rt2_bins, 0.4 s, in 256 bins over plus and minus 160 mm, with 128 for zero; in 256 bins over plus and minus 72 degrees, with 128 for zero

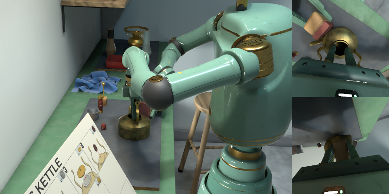R 400 20 55, 29 80 -52, -94 33 -1, 40. L 439 99 87, 0 1 -100, -24 97 1, 29. Base. Camera 360 1313 681, 3 -92 -39, -100 -5 4

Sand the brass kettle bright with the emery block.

0 132 128 134 99 138 127 185 128 128 128 129 128 139 165 128 128 128
